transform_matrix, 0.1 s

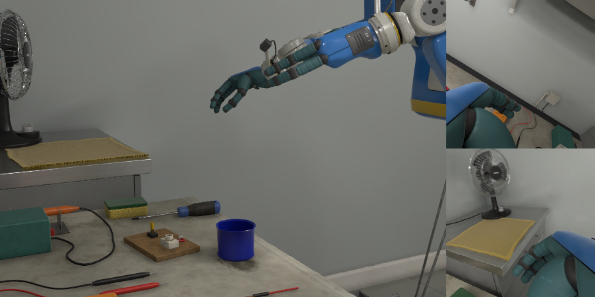R 486 -404 253, 72 8 -69, 11 -99 0, 37, tips 15 21 125, 21 72 126, 4 73 125. L 592 70 373, 36 -86 -37, -87 -45 21, 96, tips 15 12 123, 21 -106 124, 4 -106 125. Base. Camera 1104 854 413, -44 -88 -19, -90 44 -1
right matrix: 0.686 0.111 0.719 0.486 0.074 -0.994 0.082 -0.404 0.724 -0.003 -0.690 0.253; gripper: 0.037; thumb: 0.015 0.021 0.125; index: 0.021 0.072 0.126; middle: 0.004 0.073 0.125
left matrix: 0.343 -0.868 0.360 0.592 -0.245 -0.452 -0.858 0.070 0.907 0.207 -0.368 0.373; gripper: 0.096; thumb: 0.015 0.012 0.123; index: 0.021 -0.106 0.124; middle: 0.004 -0.106 0.125
base: 0.000 0.000 0.000

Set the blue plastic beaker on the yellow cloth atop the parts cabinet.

right matrix: 0.722 0.171 0.671 0.504 0.116 -0.985 0.126 -0.359 0.682 -0.013 -0.731 0.223; gripper: 0.034; thumb: 0.015 0.023 0.124; index: 0.021 0.068 0.125; middle: 0.004 0.070 0.124
left matrix: 0.342 -0.868 0.359 0.592 -0.243 -0.451 -0.859 0.070 0.908 0.207 -0.365 0.373
